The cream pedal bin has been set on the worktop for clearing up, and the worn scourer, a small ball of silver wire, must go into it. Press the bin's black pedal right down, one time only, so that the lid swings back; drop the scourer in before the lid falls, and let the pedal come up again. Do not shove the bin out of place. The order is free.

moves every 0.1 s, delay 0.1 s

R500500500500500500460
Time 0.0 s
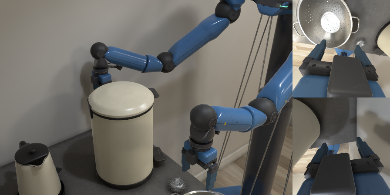C530 R448689571500600500439500579094e521654595 L539687440500600500438500579094e599653486

R506504498499499503460 L499502504499501501500
R515511496498499508460 L497506510498502503500
R527518494497498511500 L495511518497503504500
R536521492496498513460 L494513523496504505500
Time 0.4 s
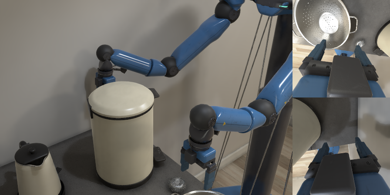C530 R454694569490599497437496578073e530665596 L538690444497600498441500580094e600658490

R542522489496498512460 L494516527496505506500
R544521487496498510460 L494517529496505506500
R544519486497499508460 L493519530496505505500
R544519484497500506470 L493520529496505505500
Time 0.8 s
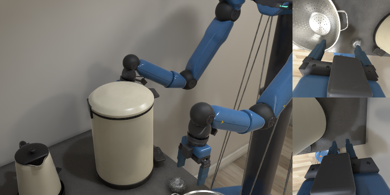C530 R471702565475596492437490577023e548679599 L535696455489599492446500584094e604666497

R544518481497501504500 L494520529497506505500
R543517479497502503500 L495520529497506504500
R542517477497504503500 L495521529498506504500
R541517474497505503500 L495522528498505505500
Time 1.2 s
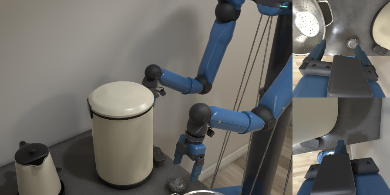C530 R490709556468594488439489579000e567688602 L532705467481598489453502589094e609674507

R537517469496507502500 L496524527498505505500
R532517465495509502500 L496525526498506504500
R526518461494511502500 L496524523499505504500
R519518458492513503500 L496523520499505505500
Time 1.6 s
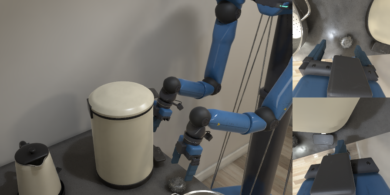C530 R505717542463592487450492586000e578691604 L530716479474596488461501592094e616680515

R511515461492512503500 L497521516499504504500
R505511469493510503500 L498516512500503503500
R501506480495507502500 L499509507500502502500
L500504503
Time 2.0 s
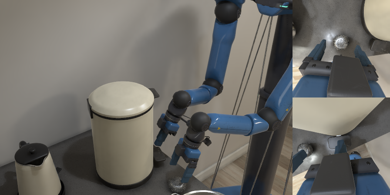C530 R510723526456588485466500594000e580690600 L529724485468594488466500594094e622684519

R499500499
hold
hold
R500505499500501500500 L499505500
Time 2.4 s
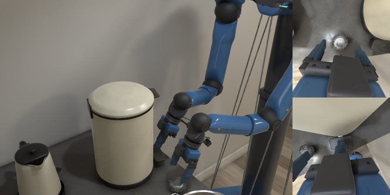C530 R509724526456588484467500594000e579690600 L529725486468594488466500594094e622684519

R501514497500502500500 L498514499
R501518497 L497521499
R500518498 L497525499
R500517500 L497525499
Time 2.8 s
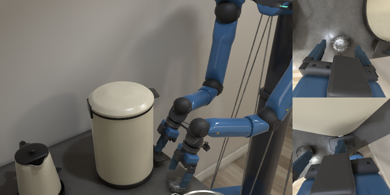C530 R509731525456588485468500595000e580690600 L528733485468594488466500594094e621684519

R500515501 L497522499500500501460
R500519501 L497517499500500501460
R500523501 L497513498500500500460
R500525501 L497508498500500500460
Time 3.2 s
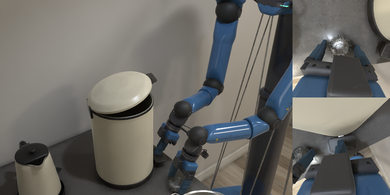C530 R509733525454587484468501595000e580690600 L527740485467594488466500594083e621684519

R500526501 L498504498500500500467
R501522501 L499503499
hold
R501511502
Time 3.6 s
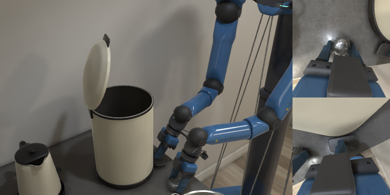C530 R509738525454587484468501595000e580690600 L527741485467594488466500594054e621684519

hold
hold
hold
R501511501
hold
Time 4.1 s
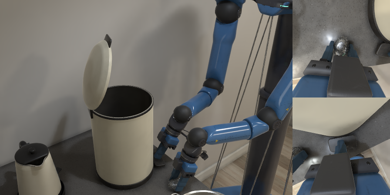C530 R509738525454587484468501595000e580690600 L527741485467594488466500594046e621684519

L499503499500500499495
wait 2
L500495499
L500481498501500500500
L499465498501500502500
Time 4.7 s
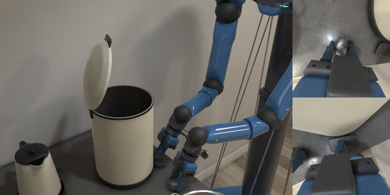C530 R509738525454588484468501595000e580690600 L527737485467594488466500594045e621684519

L498454497501501503500
L498449497502502505500
L497447497502502506500
L497448498502502507500
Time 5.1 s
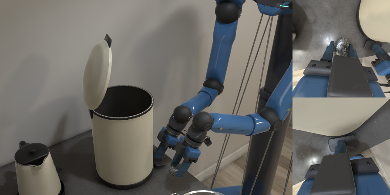C530 R509738525454587484468501595000e580690600 L527715484460591491468495595045e622684518

L496447498502502508500
L495447499502503508500
L493447501501503509500
L491447503500503509500
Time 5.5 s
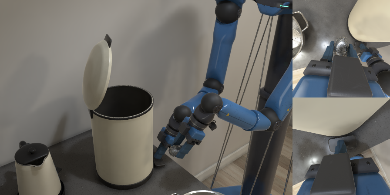C530 R509738525454587484468501595000e580690600 L526694485449586494472490596045e620683516

L489448506500503509500
L486449508500503509500
L483450511499503509500
L479452514498503509500
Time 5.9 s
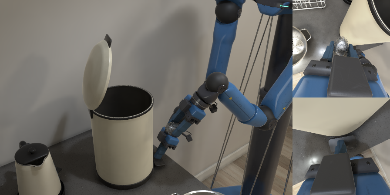C530 R509738525454587484468501595000e580690600 L521671488438578496478487597045e614679513

L475455517497503509500
L470462521496503507500
L465469524496503505500
L461478526496502504500
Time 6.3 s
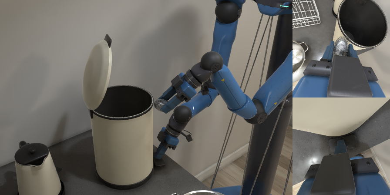C530 R509738525454587484468501595000e580690600 L508650498428569495485491598045e600670516

L457487528495502502500
L456496527495503500500
L456504526496503498500
L461509521497502498500
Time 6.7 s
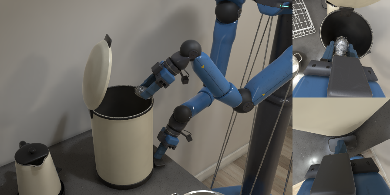C530 R509738525454588484468501595000e580690600 L490647511428569493488498599045e590661523

L469511516498502498500
L481509509499501498500
L492505502
hold
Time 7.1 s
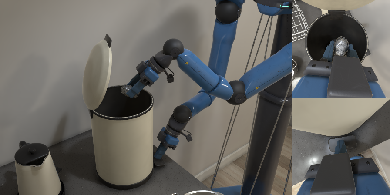C530 R509738525454588484468501595000e580690600 L481650516430571493490500599045e586657526

hold
hold
hold
hold
L497502497
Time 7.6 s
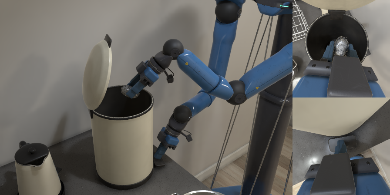C530 R509738525454588484468501595000e580690600 L481650516430571493490500599045e586657526

hold
L497502497
hold
hold
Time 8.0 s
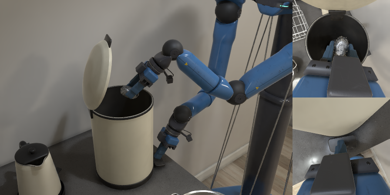C530 R509738525454588484468501595000e580690600 L481651515430571493490500599045e586657525

L499501499500500500540
L499501499500500500540
L498501499500500500540
L498501499500500500540
L498501499500500500531
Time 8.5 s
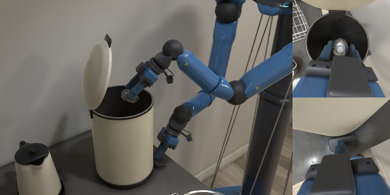C530 R509738525454588484468501595000e580690600 L481650515429570493490500599070e586657525

hold
hold
hold
hold
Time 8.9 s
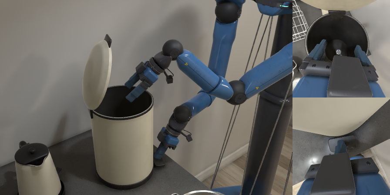C530 R509738525454588484468501595000e580690600 L481650515429570493490500599094e586657526

L505497497502501499500
L515491497505503499500
L525486497506504500500
L535484498506503500500
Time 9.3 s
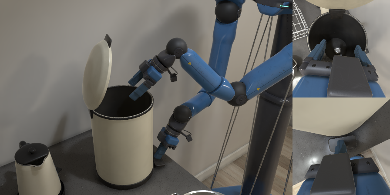C530 R509738525454588484468501595000e580690600 L488646515429571499493495600094e588659523

L541485500503502502500
L543488504499500503500
R501508502 L543491506496498504500
R501503502 L542492507495496505500
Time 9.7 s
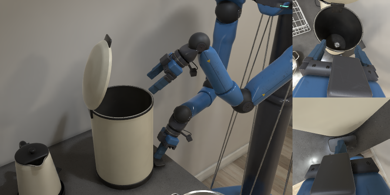C530 R509738525454588484468501595000e580690600 L507640517426567499494495600094e595667524

R501496501 L536493506495497504500
R501489501 L529494505496498503500
R500481501 L519496503
R500479501500501500540 L508498502
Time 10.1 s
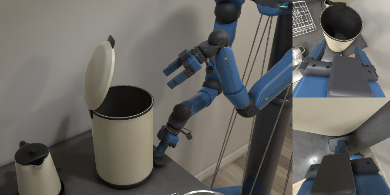C530 R509735525456588485468500595000e580690600 L519638518423563493490500600094e600672526

R502478501500501500540 L501499501500500500500
R505476501501500500540
R512475503501500500540
R519477506500500500540
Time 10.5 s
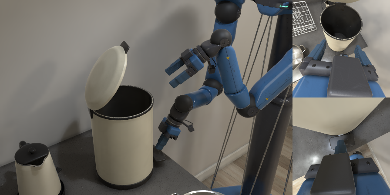C530 R511724526455588485469500595002e580690600 L520638519423563492490500600094e601672527

R522482508500500500540
R519487507500500500540
R512493504500500500540
R505499502500500500540
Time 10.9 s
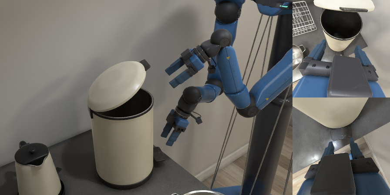C530 R520717529455588485469500595067e584691603 L520638519423563492490500600094e601672527

R500501500500500500527
hold
hold
hold
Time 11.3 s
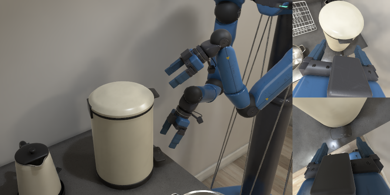C530 R520717529455588485469500595094e584691603 L520638519423563492490500600094e601672527

R501499500
L502499502
L503498503
hold
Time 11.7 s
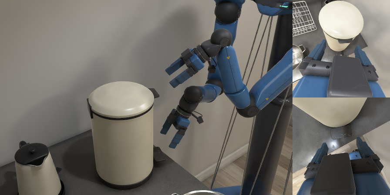C530 R520717529455588485469500595094e584691603 L520637519423563493490500600094e601672527

hold
hold
hold
hold
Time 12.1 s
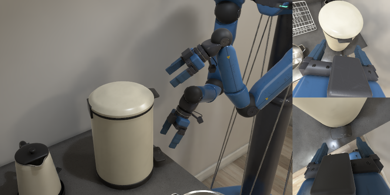C530 R520717529455588485469500595094e584691603 L520637519423563492490500600094e601672527

hold
L500500500
hold
hold
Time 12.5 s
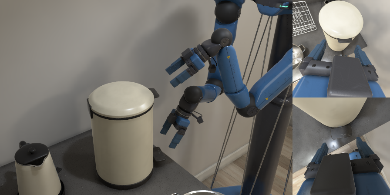C530 R520717529455588485469500595094e584691603 L520637519423563492490500600094e601672527

done
